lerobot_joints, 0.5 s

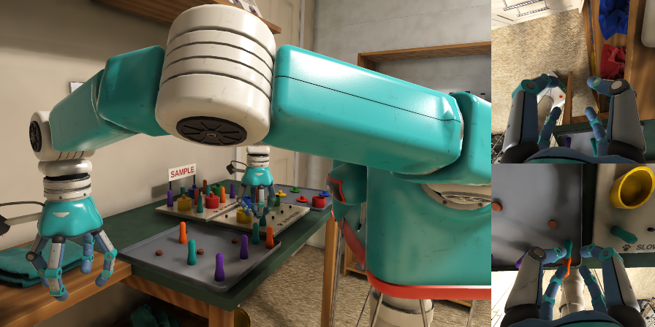R joints 85 60 -76 134 -89 83 75, 324 -178 90, 1 -1 -100, -96 -29 0, 32, tips 0 -22 123, 23 0 123, 0 23 123, -22 0 123. L joints 101 48 -100 71 -69 76 45, 576 244 111, 0 1 -100, 99 13 0, 60, tips 0 37 123, 37 0 123, 0 -37 123, -37 0 123. Torso joints 376. Base. Camera 289 676 363, 8 -98 -16, -100 -8 1
{"right_j1.pos": 85.0, "right_j2.pos": 59.7, "right_j3.pos": -76.3, "right_j4.pos": 134.3, "right_j5.pos": -89.3, "right_j6.pos": 83.3, "right_j7.pos": 75.3, "right_grip.pos": 25, "right_thumb_x.pos": 0.0, "right_thumb_y.pos": -22.3, "right_thumb_z.pos": 123.0, "right_index_x.pos": 22.7, "right_index_y.pos": 0.0, "right_index_z.pos": 123.1, "right_middle_x.pos": 0.0, "right_middle_y.pos": 22.6, "right_middle_z.pos": 123.2, "right_ring_x.pos": -22.5, "right_ring_y.pos": 0.0, "right_ring_z.pos": 123.4, "left_j1.pos": 100.6, "left_j2.pos": 48.5, "left_j3.pos": -100.1, "left_j4.pos": 70.8, "left_j5.pos": -68.6, "left_j6.pos": 75.7, "left_j7.pos": 45.2, "left_grip.pos": 47, "left_thumb_x.pos": 0.0, "left_thumb_y.pos": 36.6, "left_thumb_z.pos": 123.2, "left_index_x.pos": 36.6, "left_index_y.pos": 0.0, "left_index_z.pos": 122.9, "left_middle_x.pos": 0.0, "left_middle_y.pos": -36.6, "left_middle_z.pos": 123.1, "left_ring_x.pos": -36.7, "left_ring_y.pos": 0.0, "left_ring_z.pos": 123.2, "t1.pos": 376.0, "forward.pos": 0.0, "left.pos": 0.0, "turn_left.pos": 0.0}

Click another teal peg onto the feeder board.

{"right_j1.pos": 84.9, "right_j2.pos": 56.5, "right_j3.pos": -76.8, "right_j4.pos": 133.1, "right_j5.pos": -90.7, "right_j6.pos": 83.1, "right_j7.pos": 78.7, "right_grip.pos": 25, "right_thumb_x.pos": 0.0, "right_thumb_y.pos": -22.6, "right_thumb_z.pos": 122.5, "right_index_x.pos": 23.4, "right_index_y.pos": 0.0, "right_index_z.pos": 122.9, "right_middle_x.pos": 0.0, "right_middle_y.pos": 22.5, "right_middle_z.pos": 123.2, "right_ring_x.pos": -22.3, "right_ring_y.pos": 0.0, "right_ring_z.pos": 123.5, "left_j1.pos": 100.5, "left_j2.pos": 48.5, "left_j3.pos": -100.0, "left_j4.pos": 70.8, "left_j5.pos": -68.6, "left_j6.pos": 75.8, "left_j7.pos": 45.1, "left_grip.pos": 48, "left_thumb_x.pos": 0.0, "left_thumb_y.pos": 37.3, "left_thumb_z.pos": 123.3, "left_index_x.pos": 37.3, "left_index_y.pos": 0.0, "left_index_z.pos": 123.2, "left_middle_x.pos": 0.0, "left_middle_y.pos": -36.7, "left_middle_z.pos": 123.0, "left_ring_x.pos": -36.7, "left_ring_y.pos": 0.0, "left_ring_z.pos": 123.1, "t1.pos": 376.2, "forward.pos": 0.1, "left.pos": 0.0, "turn_left.pos": 0.0}
